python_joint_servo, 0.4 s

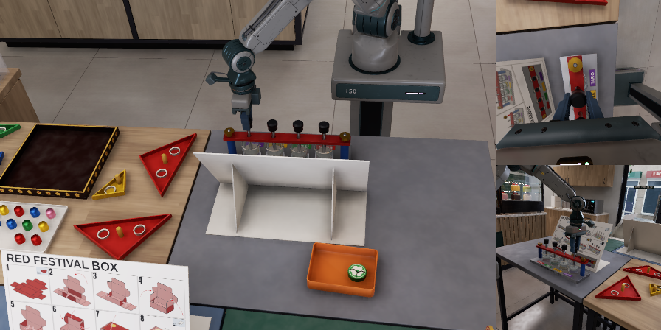R joints 19 34 -30 98 20 54 33, 458 -342 150, -1 0 -100, -100 -1 1, 28. Torso joints 529. Base. Camera 1677 3 1202, -69 -20 -69, -19 98 -10
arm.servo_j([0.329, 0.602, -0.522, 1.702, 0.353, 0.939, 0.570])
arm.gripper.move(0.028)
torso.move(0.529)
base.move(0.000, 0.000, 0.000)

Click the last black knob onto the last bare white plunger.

arm.servo_j([0.335, 0.623, -0.512, 1.715, 0.367, 0.899, 0.561])
arm.gripper.move(0.000)
